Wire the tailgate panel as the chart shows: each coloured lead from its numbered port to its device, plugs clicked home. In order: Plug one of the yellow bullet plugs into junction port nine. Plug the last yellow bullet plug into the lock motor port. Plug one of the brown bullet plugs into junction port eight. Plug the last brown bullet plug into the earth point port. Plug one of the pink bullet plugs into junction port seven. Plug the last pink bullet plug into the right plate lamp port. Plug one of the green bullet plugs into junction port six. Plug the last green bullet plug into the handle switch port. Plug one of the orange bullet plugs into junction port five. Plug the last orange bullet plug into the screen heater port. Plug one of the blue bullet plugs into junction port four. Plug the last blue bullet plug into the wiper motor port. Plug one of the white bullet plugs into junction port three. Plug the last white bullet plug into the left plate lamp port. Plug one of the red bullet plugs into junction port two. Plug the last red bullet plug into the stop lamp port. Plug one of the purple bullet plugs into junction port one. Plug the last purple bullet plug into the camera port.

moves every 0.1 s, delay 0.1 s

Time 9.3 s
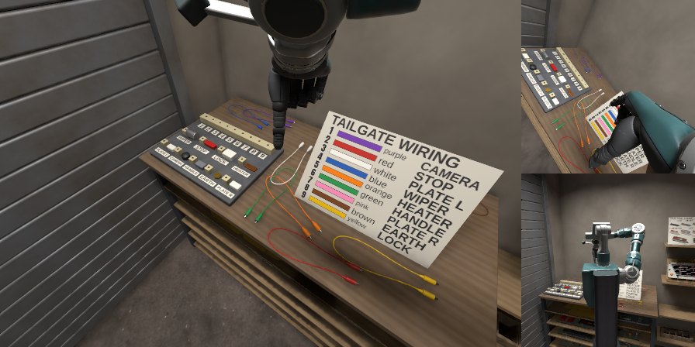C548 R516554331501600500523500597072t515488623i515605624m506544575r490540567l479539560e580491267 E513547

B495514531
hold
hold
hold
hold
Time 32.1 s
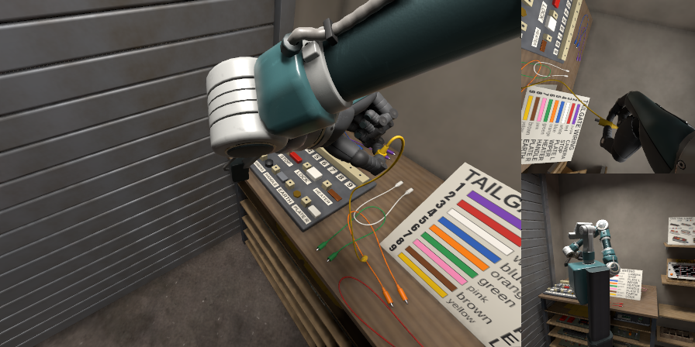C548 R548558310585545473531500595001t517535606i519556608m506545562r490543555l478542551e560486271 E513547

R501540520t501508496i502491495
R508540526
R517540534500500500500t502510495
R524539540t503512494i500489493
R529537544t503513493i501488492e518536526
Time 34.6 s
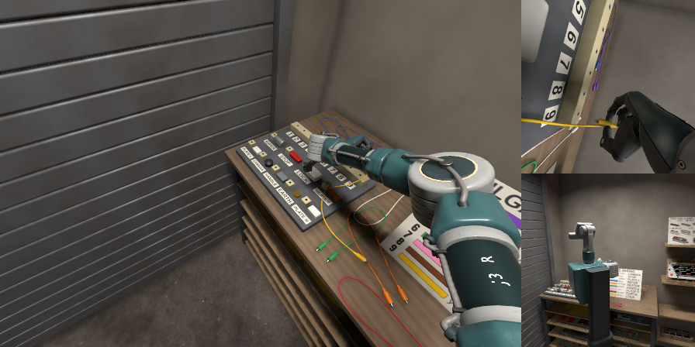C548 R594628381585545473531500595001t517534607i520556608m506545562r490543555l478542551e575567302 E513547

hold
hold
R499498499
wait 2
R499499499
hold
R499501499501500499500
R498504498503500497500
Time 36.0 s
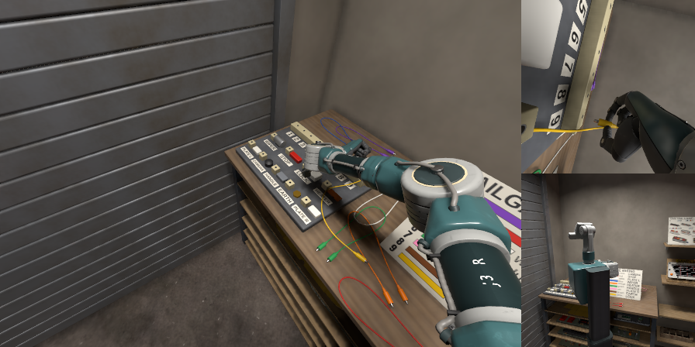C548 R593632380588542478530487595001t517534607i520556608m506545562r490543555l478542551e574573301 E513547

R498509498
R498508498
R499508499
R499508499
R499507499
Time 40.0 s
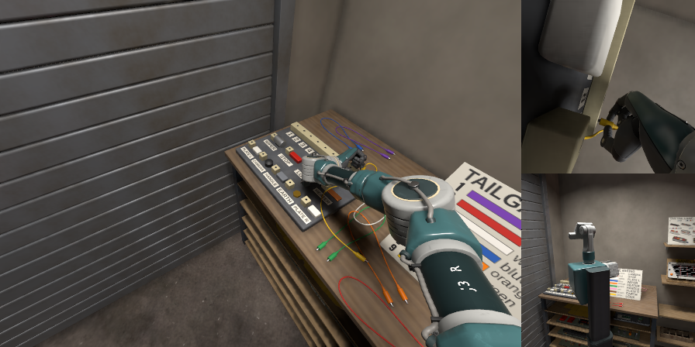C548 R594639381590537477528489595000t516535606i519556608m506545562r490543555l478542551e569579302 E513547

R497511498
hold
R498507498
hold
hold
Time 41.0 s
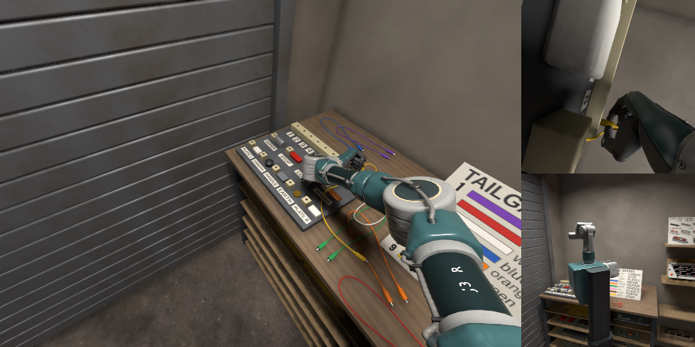C547 R594640381589540477529492595000t515535606i519556608m506545562r490543555l478542551e570579302 E513547

hold
R499506498500500500500t502509495i502491495
R499504498t501500500i500499500
R499501498500500499500t500499500i500501500
R500497498t501498500i500501500
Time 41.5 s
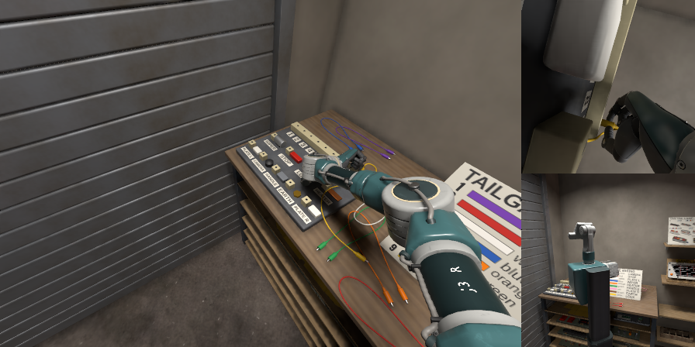C548 R594641381589540477529491595002t514534606i518558609m506545562r490543555l478542551e570579301 E513547

R500495499t501497501i500502500
R499494499t501497501
R497493499t501493500i499508499m500499504r500498504l500498503
R495490499t501493500i499507499m500498507r500499503l500499503e498493503
R493483500t501497500m500498507r500498507l501498505
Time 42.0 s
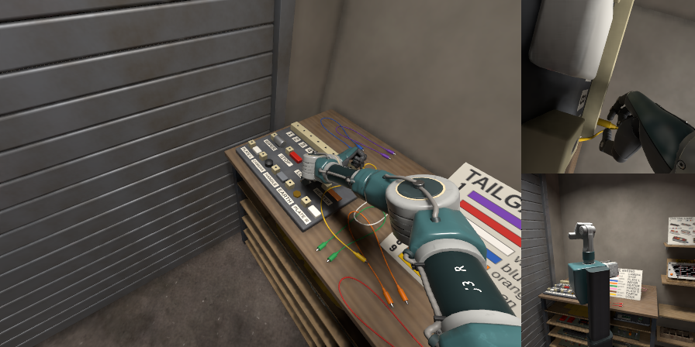C548 R593638380589540477529491595012t516527606i518565608m506544566r490541558l478541553e570577301 E513547

R491475501500500501500t501501500i500501500m500500507r500499504l501499502
R490464501501501503500m500500505l501498504
R489454500501501505500r500500502
R491447491501502508500r500500502e522464497
R493448478502503511500m500500501r500500502l500500502e531461491
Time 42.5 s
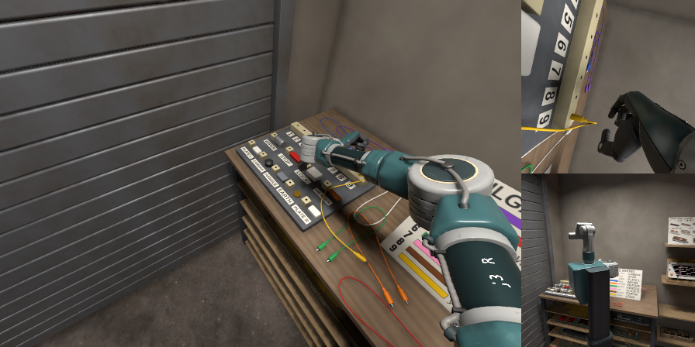C548 R588619380586546476530492595012t517528606i518566608m506543574r490540563l479539558e578564301 E513547

R496460460502503512500r500500502e542467481
R497474446502503512500r500500502e548479473
R499487438502503512500
R499492436502504512500
R498495436502504511500
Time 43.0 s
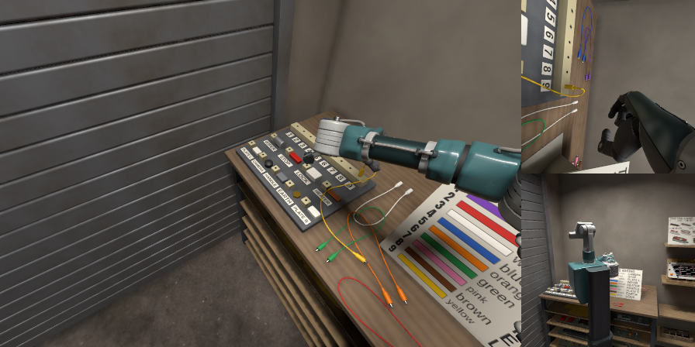C548 R587608354573564476536495593012t517528606i518566608m506543574r490540566l478539559e601554287 E513547

R498495436502504511500
R499495436502504511500
R499495437502504511500
R499496443502503509500
R498498452501503508500
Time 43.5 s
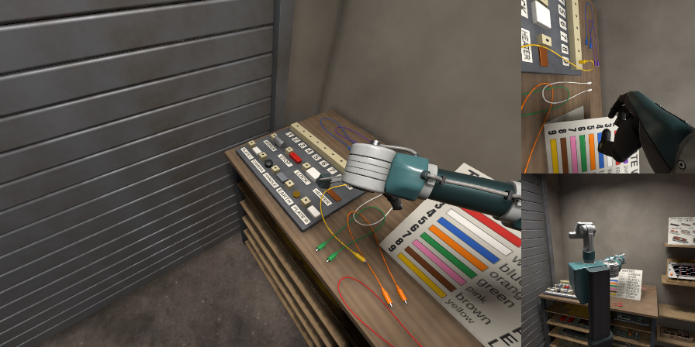C548 R586606323558578476541497591012t517528606i518566608m506543574r490540566l478539559e617556268 E513547

R498499465500503506500
R498499476500502504500
R499500488500501502500
R499500495
hold
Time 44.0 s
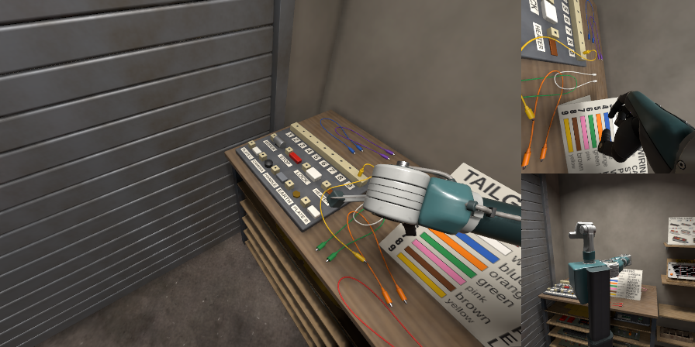C548 R586605313552582476543499590012t517528606i518566608m506543574r490540566l478539559e621557260 E513547

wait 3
R499500499
hold
hold
R499498499
R499493499e501493498
R499485499e500486498
R498478499e500479499
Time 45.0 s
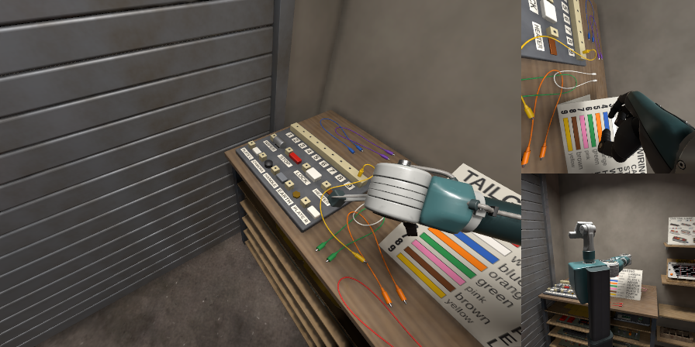C548 R586605312552582476543499590012t517528606i518566608m506543574r490540566l478539559e621556260 E513547

R498473499e501477498
R498473500e501476498
R499474500e501476498
R499476499e501476498
R499476499e501477498
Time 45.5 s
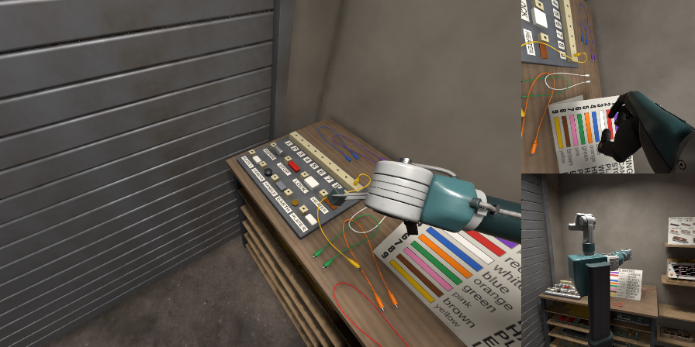C548 R586604313552582476543499590012t517528606i518566608m506543574r490540566l478539559e621556260 E513547

R498479499e501480498
R498479499e500479498
R498478499e501478498
R499477499e500477498
R499482499e501478498
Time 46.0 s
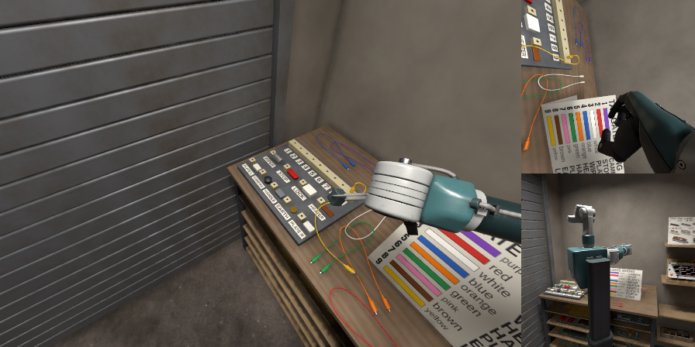C548 R586604313552582476543499590012t517528606i518566608m506543574r490540566l478539559e621556260 E513547

R499490499
hold
hold
hold
R498498499
hold
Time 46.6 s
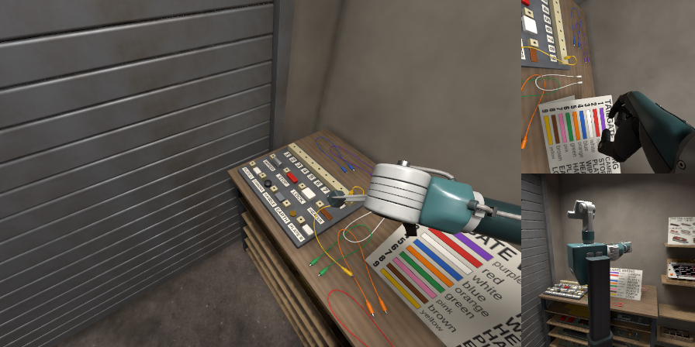C548 R586605313552582476543499590012t517528606i518566608m506543574r490540566l478539559e621556260 E513547

B501503500
B506511500
B513522500
B519534501
B525545501
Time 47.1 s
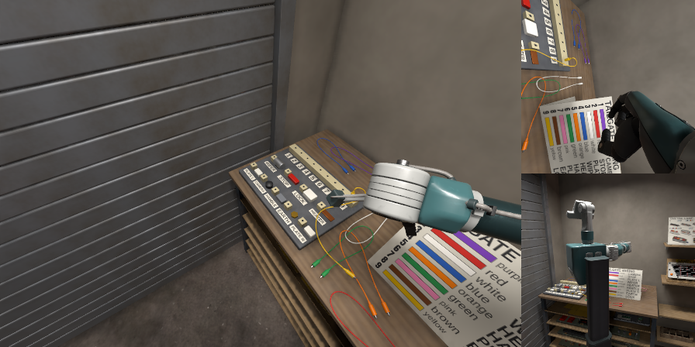C547 R585605313552582476543499590012t517528606i518566608m506543574r490540566l478539559e617556264 E513547

B529553501
B532557501
B532558501
B531557501
B529553500
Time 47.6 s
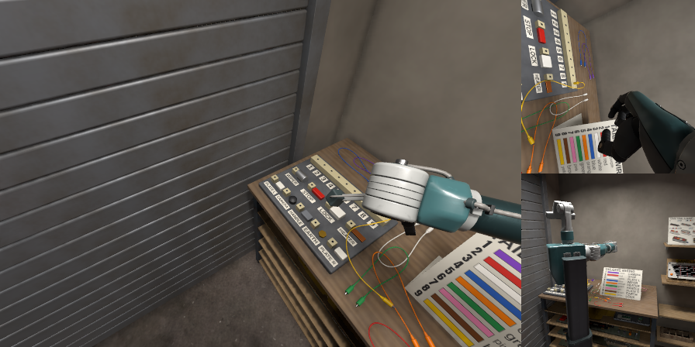C548 R586605313552582476543499590012t517528606i518566608m506543574r490540566l478539559e619556262 E513547

B526546501
B521537501
B515527501
B509516500
hold
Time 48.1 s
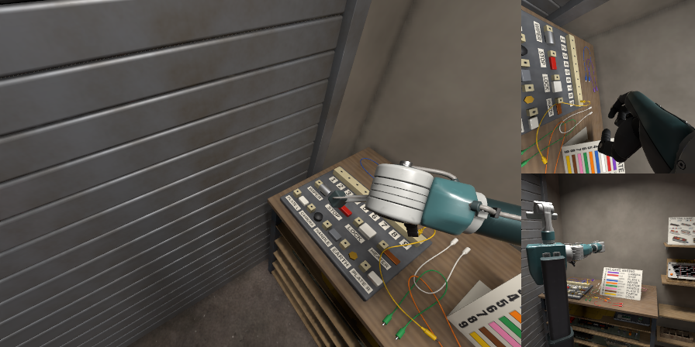C548 R587605312552582475544499590012t517528606i518566608m506543574r490540566l478539559e622556259 E513547

hold
hold
hold
hold
hold
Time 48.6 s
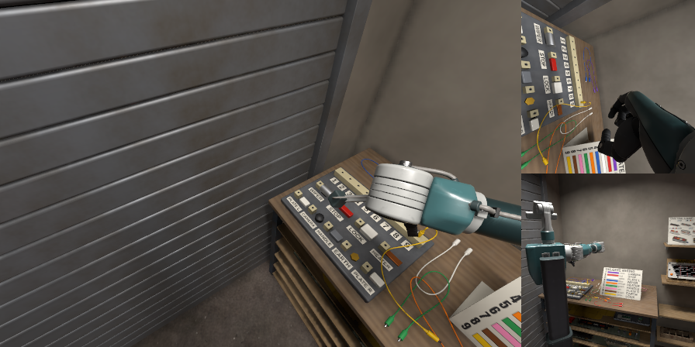C547 R586605313552582476543499590012t517528606i518566608m506543574r490540566l478539559e620556261 E513547

hold
hold
hold
E493501
E471504
